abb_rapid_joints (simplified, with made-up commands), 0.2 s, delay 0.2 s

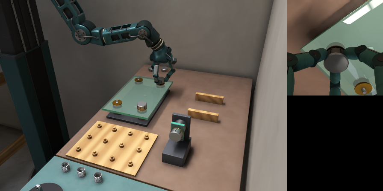R joints -9 20 82 10 -63 165, 551 91 81, 0 0 -100, -92 -39 0, 32, tips 0 -23 151, 22 13 151, -22 13 152. Torso joints 819. Base. Camera 862 -926 619, -32 80 -51, 94 35 -3
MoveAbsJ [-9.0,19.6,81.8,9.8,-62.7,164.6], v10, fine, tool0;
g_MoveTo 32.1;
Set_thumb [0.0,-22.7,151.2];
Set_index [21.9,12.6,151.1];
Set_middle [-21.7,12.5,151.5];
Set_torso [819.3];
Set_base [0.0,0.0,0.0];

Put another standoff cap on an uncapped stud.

MoveAbsJ [-8.8,19.3,81.7,10.2,-62.3,164.6], v20, fine, tool0;
g_MoveTo 34.7;
Set_thumb [0.0,-25.0,151.6];
Set_index [22.9,12.7,151.1];
Set_middle [-22.8,12.6,151.5];
